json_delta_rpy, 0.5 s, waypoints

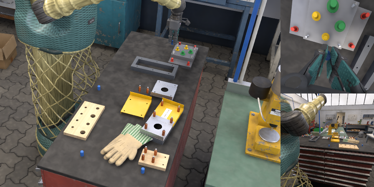R 629 243 111, 0 -1 -100, 21 -98 1, 10. Base. Camera 1363 -1543 1214, -36 69 -62, 86 50 7

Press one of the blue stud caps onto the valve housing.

{"arm": {"position": {"x": 94.6, "y": 76.4, "z": -5.1}, "rotation": {"roll": 0.2, "pitch": -0.6, "yaw": 0.0}, "grip": 0.00}, "base": {"forward": 0.1, "left": 0.0, "turn_left": 0.0}}
